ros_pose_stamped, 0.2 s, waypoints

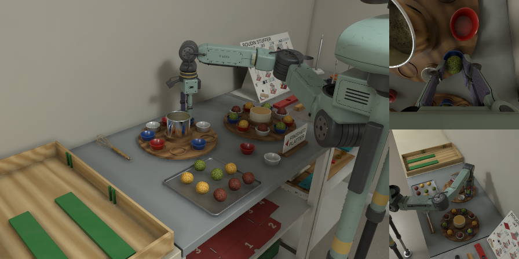R 814 15 888, 0 0 -100, 88 -47 0, 35. Base. Camera -85 892 1445, 62 -64 -45, -71 -71 2
pose: {position: {x: 0.8140, y: 0.0154, z: 0.8875}, orientation: {x: 0.857, y: 0.516, z: 0.000, w: 0.001}}
gripper: {position: 0.0350}
base: {forward: 0.0000, left: 0.0000, turn_left: 0.000}

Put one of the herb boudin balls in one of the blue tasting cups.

pose: {position: {x: 0.8138, y: 0.0154, z: 0.8765}, orientation: {x: 0.857, y: 0.516, z: 0.001, w: 0.002}}
gripper: {position: 0.0337}
base: {forward: -0.0001, left: 0.0002, turn_left: 0.000}
